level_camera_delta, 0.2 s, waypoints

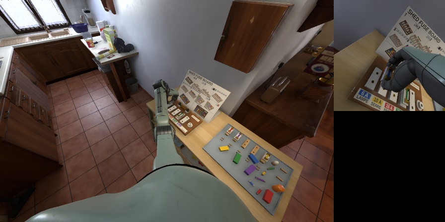R 35 687 705, 0 100 0, 78 0 63, 52, tips 19 21 149, 30 92 150, 8 92 149, -13 52 67. Base. Camera 1614, 0 76 65, 100 0 0

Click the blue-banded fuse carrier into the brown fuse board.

R481518513501500500485t502531493i499484497m500485496r500500500
